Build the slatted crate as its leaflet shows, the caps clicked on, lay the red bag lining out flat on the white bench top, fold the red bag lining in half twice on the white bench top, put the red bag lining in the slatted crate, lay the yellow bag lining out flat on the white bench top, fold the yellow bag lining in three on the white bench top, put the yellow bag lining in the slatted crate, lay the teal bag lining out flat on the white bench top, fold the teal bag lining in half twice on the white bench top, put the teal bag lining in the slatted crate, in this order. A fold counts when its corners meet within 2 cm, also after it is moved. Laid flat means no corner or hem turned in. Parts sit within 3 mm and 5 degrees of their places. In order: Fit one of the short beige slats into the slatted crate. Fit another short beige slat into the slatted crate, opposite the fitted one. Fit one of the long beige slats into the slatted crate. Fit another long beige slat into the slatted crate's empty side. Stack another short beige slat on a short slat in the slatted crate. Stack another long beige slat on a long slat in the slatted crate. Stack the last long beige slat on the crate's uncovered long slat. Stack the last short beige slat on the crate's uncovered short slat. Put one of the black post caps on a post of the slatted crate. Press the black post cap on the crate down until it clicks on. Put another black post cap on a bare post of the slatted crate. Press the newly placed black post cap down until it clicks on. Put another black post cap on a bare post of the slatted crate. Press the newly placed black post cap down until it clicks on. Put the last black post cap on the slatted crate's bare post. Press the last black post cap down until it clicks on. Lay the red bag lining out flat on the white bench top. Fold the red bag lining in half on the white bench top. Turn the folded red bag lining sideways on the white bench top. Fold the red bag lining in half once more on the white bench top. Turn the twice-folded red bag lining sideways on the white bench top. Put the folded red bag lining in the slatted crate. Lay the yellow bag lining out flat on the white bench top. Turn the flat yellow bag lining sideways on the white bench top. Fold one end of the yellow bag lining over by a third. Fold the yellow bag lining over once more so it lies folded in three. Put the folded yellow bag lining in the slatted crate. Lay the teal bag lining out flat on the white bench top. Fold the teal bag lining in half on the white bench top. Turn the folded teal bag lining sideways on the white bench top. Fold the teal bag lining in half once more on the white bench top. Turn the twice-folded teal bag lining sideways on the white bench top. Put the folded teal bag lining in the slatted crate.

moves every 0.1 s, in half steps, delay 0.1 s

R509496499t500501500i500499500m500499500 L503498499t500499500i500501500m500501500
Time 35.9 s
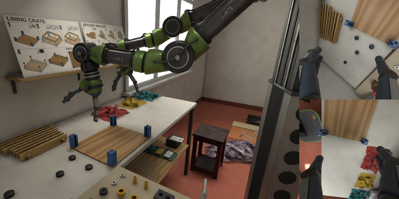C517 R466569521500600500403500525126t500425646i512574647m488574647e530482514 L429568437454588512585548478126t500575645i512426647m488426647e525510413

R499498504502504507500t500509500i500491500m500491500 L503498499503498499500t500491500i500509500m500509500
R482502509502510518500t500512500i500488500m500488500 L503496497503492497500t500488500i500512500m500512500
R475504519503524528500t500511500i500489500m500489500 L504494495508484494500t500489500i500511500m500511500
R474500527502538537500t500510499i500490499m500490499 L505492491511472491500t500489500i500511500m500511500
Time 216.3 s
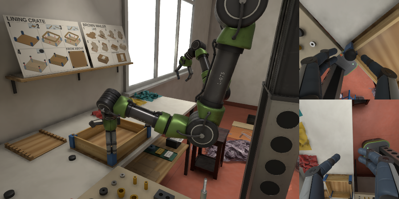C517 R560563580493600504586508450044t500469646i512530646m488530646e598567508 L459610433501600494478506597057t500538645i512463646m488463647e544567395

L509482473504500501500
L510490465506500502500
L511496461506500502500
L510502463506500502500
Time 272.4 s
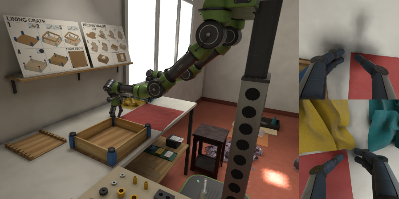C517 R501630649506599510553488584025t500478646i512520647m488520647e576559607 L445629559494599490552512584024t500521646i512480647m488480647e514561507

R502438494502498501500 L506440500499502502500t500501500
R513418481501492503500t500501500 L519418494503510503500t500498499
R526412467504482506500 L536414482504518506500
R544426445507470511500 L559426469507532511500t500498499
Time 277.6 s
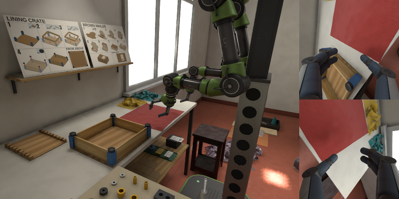C517 R562606604442572538450432554056t500463646i512535647m488535647e657542552 L514606527441572535570568479055t500537646i512464647m488464647e593542452

R555608468528476503500 L560608472493526527500
R534608482518486502500 L535608484494516517500
R516600491 L518600491
R505578497 L505578497
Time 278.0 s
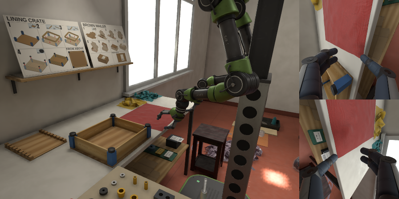C517 R572625598435564541446423534056t500463646i512535647m488535647e668538550 L523625522435564541554577466055t500537646i512464647m488464647e591538439

R502556501 L503556499
R502530501 L502532501
hold
R500504500500500500500
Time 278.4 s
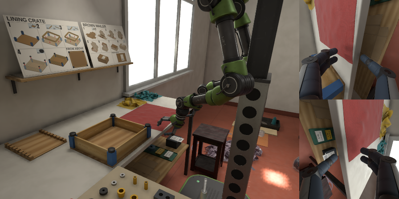C517 R572633599435564541446423534056t500463646i512535647m488535647e666539551 L524632522435564541554577466055t500537646i512464647m488464647e589540442

hold
R500500500
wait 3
R498500499 L498500499
hold
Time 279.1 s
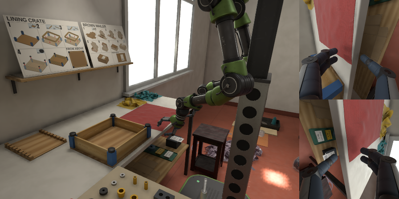C517 R572633598435564541446423534056t500463646i512535647m488535647e666539551 L524633522435564541554577466055t500537646i512464647m488464647e589540442

hold
hold
R503510499 L504510499
R505522497 L507522498
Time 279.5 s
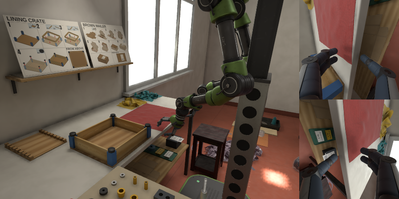C517 R572633598435564541446423534056t500463646i512535647m488535647e666539551 L524633522435564541554577466055t500537646i512464647m488464647e589540442

R507532498 L509532499
R505534497 L510534497
R510526495 L510526497
R513516492 L513516492
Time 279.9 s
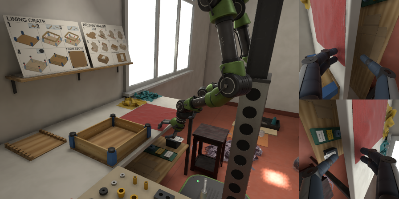C517 R572638598435564541446423534056t500463646i512535647m488535647e664540552 L525638522435564540554577466055t500537646i512464647m488464647e588541443

R522506486 L519506487
R529504482 L527504484
R527502484 L524500485i500503500m500503500
R518498489t500505500i500495500m500495500 L517498489t500495500i500505500m500505500
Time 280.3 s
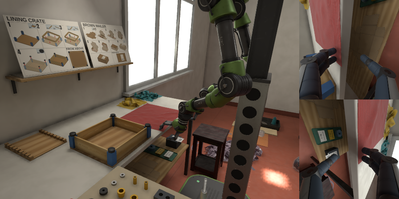C517 R576639596435564541446423534059t500463646i512539647m488539647e666539552 L528639520435564541554577466058t500537646i512461647m488461647e587540441

Rt500512500i500488500m500488500 Lt500488500i500512500m500512500
R503496499t500512500 L501496498t500488500i500512500m500512500
R500496500t500513499i500488499m500488499 L497496501t500487500i500513500m500512500
R500496500t500510499i500498499m500498499 L497496501t500493499i500502499m500502499
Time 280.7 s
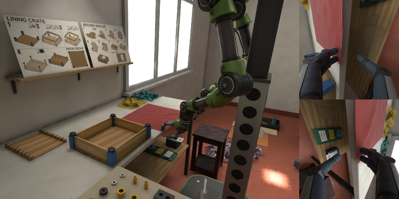C517 R577638595434563541446423534042t500474646i512533647m488533648e668538552 L529638519435564541554577466041t500525646i512466648m488467648e586539439

R499496502t500505499i500494499m500494499 L497496501t500495498i500506498m500506498
R499496502t500503500 L497496501t500491496i500511497m500511497
R497494503t500504501i500488500m500487500 L495494503t500486495i500515497m500515497
R497494503i500488500m500488500 L496494501t500500501i500502500m500502500
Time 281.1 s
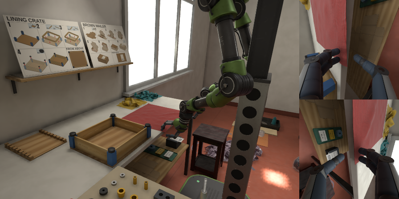C517 R576637596435564541446423534033t500480645i512530647m488530647e668538551 L528637520435564541554577466028t500517643i512471646m488472646e587539439

R497494503t500503500i500487500m500487500 L497494501t500502503m500507501
R497496501t500504499i500496499m500496499 L497494501t500506503i500499501m500504501
R497496501t500511496i500492497m500491497 L494492504t500497499i500505499m500504499
R497496501t500506498i500494498m500494498 Lt500489496i500511498m500508498
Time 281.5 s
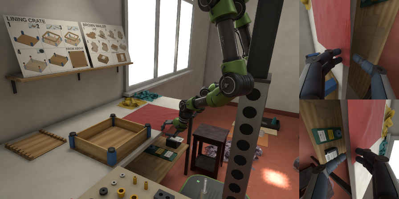C517 R576636596435564541446423534022t500485645i512523647m488523648e668538551 L528636520435564541554577466025t500517645i512473646m488477647e587539439

R497494503t500508496i500490497m500490497 L495494503t500486494i500513497m500509497
R497494503t500499502i500498500m500497500 L497492503t500491497i500508498m500507498
R497494503t500500503i500497501m500496501 L497492501t500503504i500501502m500502502
R497492501t500499503i500498501m500497501 L497492501t500505505i500500502m500500502
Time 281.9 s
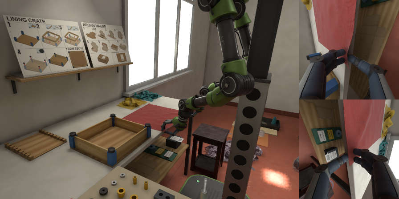C517 R575635596435564541446423534010t500491644i512518646m488517646e668538551 L527635520435564541554577466005t500506641i512483644m488484645e588539439

R497492501t500503501i500497501m500496500 L497492501t500504504i500500502m500501502
R497492501t500505500i500495500m500494500 L497492503t500498502i500503501m500504501
Rt500505500i500495500m500495500 Lt500496500i500504500m500505500
R499496502t500505500i500495500m500495500 L499496502t500495500i500505500m500505500
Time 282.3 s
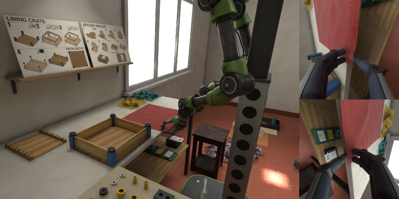C517 R575633597435564541446423534002t500494646i512513647m488512647e668538551 L527633521435564541554577466006t500508646i512484647m488486647e588539439

Rt500500499i500495500m500494500 Lt500495500i500505500m500506500
Ri500495500 L500498500t500499500i500505500m500505500
Rt500500499i500494499m500494499 Lt500501500i500505500m500506500
Ri500494500m500493499 Li500506500m500508499
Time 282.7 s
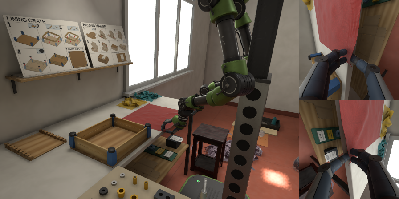C517 R575633597435564541446423534000t500493646i512510647m488509647e668538551 L527633521435564541554577466002t500508646i512489647m488489648e588539439

Rt500501500i500494499m500493499 Li500506500m500508499
R500502500i500493499m500495499 Lt500498499i500507499m500506499
Rt500505498i500495498m500495498 Li500508499m500503499
Rt500508497i500493497m500493497 Li500508499
Lt500492496i500506497m500508496
Lt500486494i500510495m500513495
R500502500 L501502498t500481491i500514493m500517493
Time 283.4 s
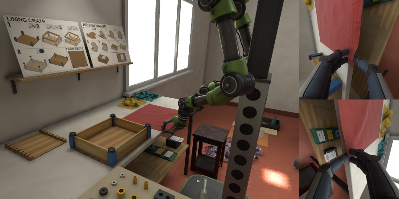C517 R575633597435564541446423534000t500493646i512508647m488508648e668538551 L527633521435564541554577466001t500509646i512492648m488491648e588539439

R502494501 L501496496t500483492m500516494
R504484499 L504484495t500488495i500510496m500512496
R509464499 L505466491t500493497i500506497m500508497
R511442498 L508444490
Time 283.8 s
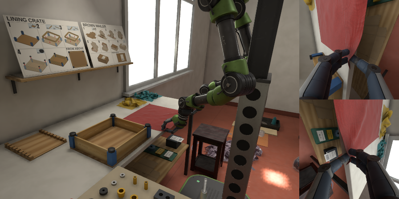C517 R575630597435564541446423534000t500494646i512507647m488506647e670537550 L527630520435564541554577466000t500506645i512493647m488494647e589538437

R515418494t500507496i500494497m500493497 L510418489502500501500t500494497i500506497m500507497
R516398495501500503500t500508496i500493497 L512398489501500503500t500493497i500507497
R515382492t500509496i500492497m500492497 L512382489503500503500t500492496i500508497m500508496
R513372494503500505500t500510496i500492497 L511372491503500505500t500491496m500509496
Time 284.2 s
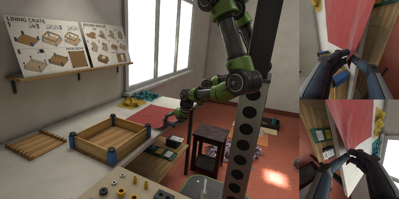C517 R577618596435564541446423534000t500494646i512507647m488506647e674534547 L529618518435564541554577466000t500506645i512493647m488494647e591535432

R511366493503500505500t500511495i500491496m500491496 L511366491503500505500i500509496
R510364495504500506500t500512494 L511364493503500505500t500490495i500510496m500510496
R510366495i500490496m500490495 L508368494503500505500t500489495
R507380498t500513494m500489495 L505380497t500488494i500511495m500511495
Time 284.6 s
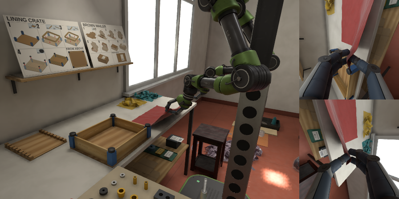C517 R580593595433561542448421533000t500494645i512506647m488506647e685526544 L531593517433561542552579467000t500505645i512493647m488495647e591528421

R499410502499500497500t500514493i500489495 L497410501499500497500t500487494m500512495
R486448510494500492500i500488495m500488495 L487448508494500492500t500487493i500512495m500512494
R468496521489500483500t500515492i500488494m500487494 L468496519489500483500t500486493m500513494
R452534530485500476500 L454534531483500475500
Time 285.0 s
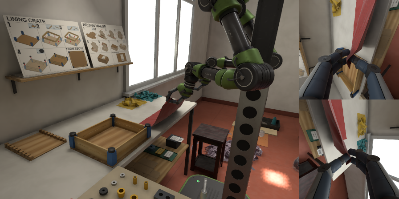C517 R579582595435564541446423534000t500494645i512506647m488506647e685525543 L530582517435563541554577466000t500505645i512494647m488495647e593528421

R440564539479500468500 L440562541480500466500i500512494
R433576543477500463500 L433576543477500463500m500512494
R435576541477500463500 L433574541477500463500
R442564535480500466500 L442566535479500468500
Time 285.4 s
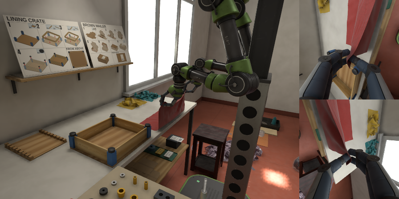C517 R569594602449580532432440543000t500494645i512506647m488506647e661541551 L520594524449580532568560457000t500505645i512494647m488495647e592541448

R457548526484500473500 L457548526484500473500
R471532516489500482500 L473532516489500482500
R487516508 L487516508
hold
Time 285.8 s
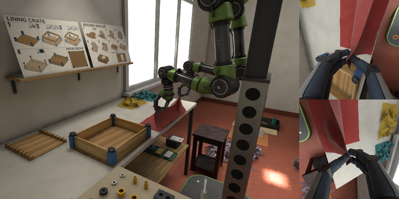C517 R563601605460588525425452546000t500494645i512506647m488506647e648546557 L514601528460588526574548453000t500505645i512494647m488495647e584546460

hold
hold
hold
hold
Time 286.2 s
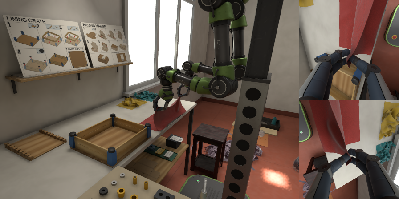C517 R563601605460588525425453547000t500494645i512506647m488506647e647546558 L514601527460588525575547453000t500505645i512494647m488495647e584546460

hold
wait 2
R501500498
R493502502498500499500 L497502497498498499500
R482504504 L491504497
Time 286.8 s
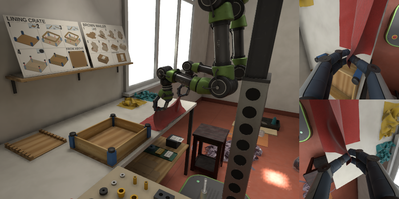C517 R563601605460588525425453547000t500494645i512506647m488506647e647546558 L514601528460588525575547453000t500505645i512494647m488495647e584546460

R465514511497498497500 L477514499497496497500
R448526516497496495500 L465526503497496495500
R437542525496496492500 L453542509496496492500
R433556530495498490500 L446556517495498490500
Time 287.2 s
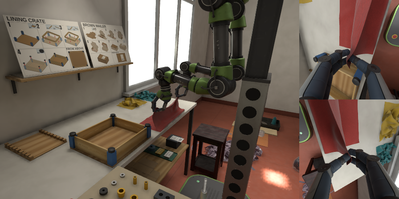C517 R558603607461589524424454547000t500494645i512506647m488506647e642547561 L511603527461589524576546454000t500505645i512493647m488495647e582547463

R436566533492498487500 L443566525491498489500
R440572533492500487500 L444572529492500487500
R445570530490500486500 L448572529490500486500
R452568528491500484500 L451568528491500484500
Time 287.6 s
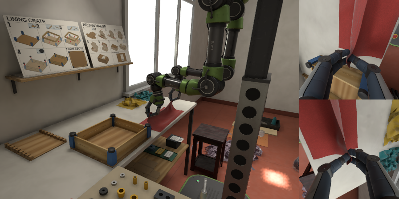C517 R547613612467592520421461547000t500495645i512506647m488506647e628548569 L502613531466592520579539453000t500505645i512493647m488495647e572548472

R458560524492500487500 L458560524492500487500
R466554520493500489500 L465552522493500489500
R473544516496500492500 L474544514496500492500
R481534513 L480534510497500495500
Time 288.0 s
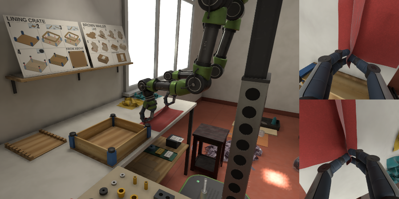C517 R540624616474595515418470549000t500495645i512506647m488506647e614547576 L494624535474595515582530451000t500505645i512493647m488495647e560548482

R487522508499500497500 L487522508
R490512505m500488494 L489512507t500487493
R492504504t500508495i500494496m500493496 L492506506t500493496i500507496m500506496
R492500504t500496499i500503499m500503498 L492500504t500504499i500497499m500496499
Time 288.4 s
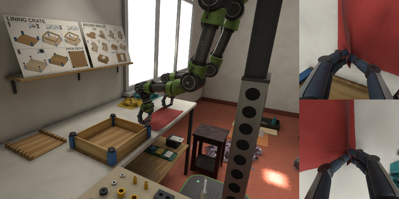C517 R537629618476596514417472549000t500495645i512506647m488506647e608545579 L491629537476596514583527451000t500505645i512493647m488495647e555547486

R492496504t500488500i500510500m500510499 L492496504t500512501i500490500m500489500
R492490506t500487502i500511501m500511500 L492490504t500514501i500489500m500488500
R489478507503500503500t500489502 L489476507503500503500t500512502i500491501m500490501
R487464508504500508500t500495501 L487462508504500506500t500505500m500495500
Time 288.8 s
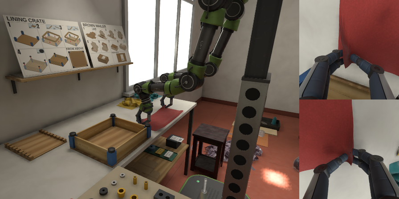C517 R535629619476596514417473549013t500484645i512515646m488514646e607545580 L490629538476596514583528451013t500516645i512485646m488486646e554546487

R485448508505500510500t500499500i500501500m500501500 L486448510505500510500t500501500i500499500
R487440508506500513500 L487440508506500513500
R489444507507500511500 L489446507506500513500
R492456506508500509500 L490456505507500511500
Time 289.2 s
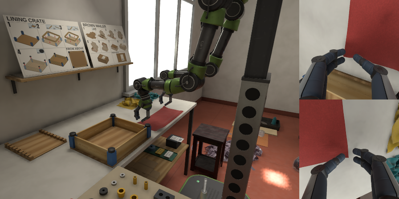C517 R532621620471594517419466548019t500482646i512517647m488517646e609546579 L487620540471594517581533452018t500518645i512483646m488483646e556547485

R494472504504500506500 L495474503
hold
hold
hold
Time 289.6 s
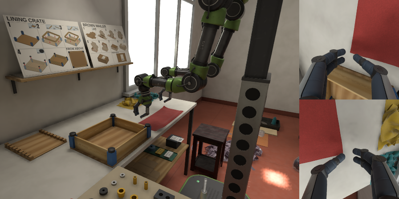C517 R531616621468593519420463548018t500482646i512517647m488517646e610546578 L486616540468593519580538453018t500518645i512483646m488483646e557547485

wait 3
L503498499
R503500497
hold
hold
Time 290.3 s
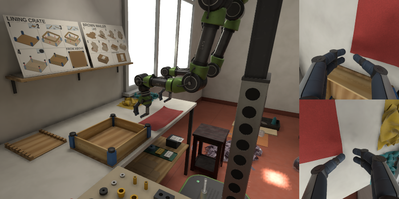C517 R531616621468593519420463548018t500482646i512517647m488517646e610546578 L486616540468593519580538453018t500518645i512483646m488483646e557547484

R501498498
hold
hold
Rt500497500i500503500m500503500 Lt500503500i500497500m500497500
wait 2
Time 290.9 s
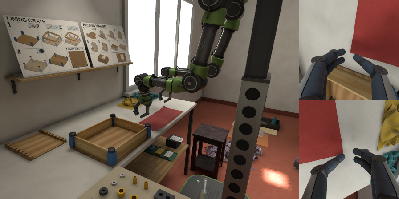C517 R531616621468593519420463548022t500480646i512519647m488519646e610546578 L486616540468593519580538453022t500520645i512481646m488481646e557547484

hold
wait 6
B500501497
B499504489
B498508476
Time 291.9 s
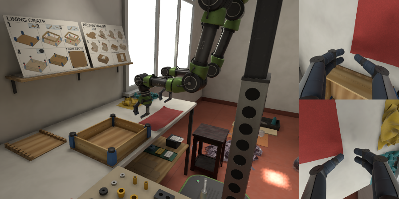C517 R532616621468593519421463548024t500479646i512520647m488520647e611546578 L486616541468593519579538452024t500521645i512480646m488480646e557547485

B497511463
L501498496 B496514452
B495517442
B495520434
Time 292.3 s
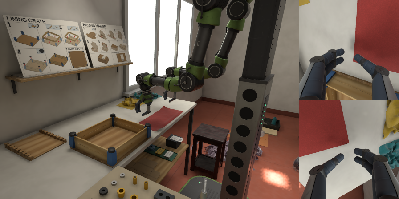C517 R544616626471593523427463557024t500479646i512520647m488520647e616546574 L489616551470593523573538443024t500521645i512480646m488480646e553547486

B495521428
B495522424
B494523422
B494523423
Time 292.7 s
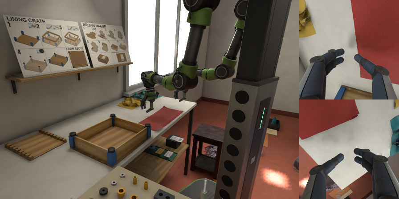C517 R567616629476593529441463572024t500479646i512520647m488520647e626546564 L497616569476593529559538429024t500521645i512480646m488480646e546547491

B495522426
B496520431
B495518438
B496515447
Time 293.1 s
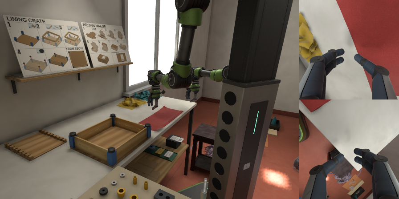C517 R592616628484593533459463584024t500479646i512520647m488520647e635546549 L510616585484593534541537417024t500521645i512480646m488480646e539547500

B497512458
B498509470
B498505482
hold
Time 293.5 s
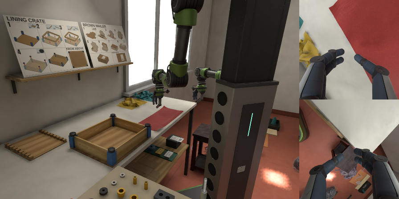C517 R602616626487593535467463587024t500479646i512520647m488520647e637546543 L516616591487593535533537413024t500521645i512480646m488480646e537547503

hold
hold
hold
hold
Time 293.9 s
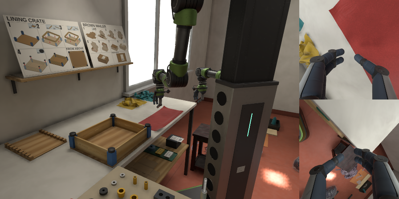C517 R603616626487593535468463587024t500479646i512520647m488520647e637546542 L517616591487593535532537413024t500521645i512480646m488480646e537547503

R501498498
hold
hold
R491498495500502500500 L498498493500496500500
R480498491498504499500 L495498484498490499500
